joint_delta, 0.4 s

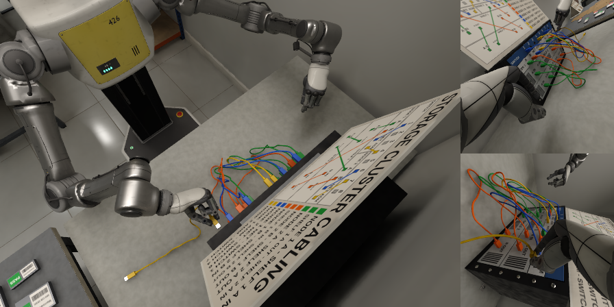R joints 41 30 -27 111 49 -66 -52, 724 -89 225, 73 4 -68, -3 100 3, 1, tips 17 39 134, 17 62 137, 7 49 68, -11 47 60. L joints 20 55 5 103 88 -76 -27, 621 420 192, 13 -21 -97, -66 71 -25, 14, tips 15 -29 134, 17 -71 136, 7 -47 80, -11 -43 71. Torso joints 693. Base. Camera 828 -102 941, -29 24 -93, 65 76 -1

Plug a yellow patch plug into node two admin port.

R510498508474530504496499t504517494i504480493m500500500r500500500 L500500500500500500500499t500499500i500500500m500500500r500499500 B500500500
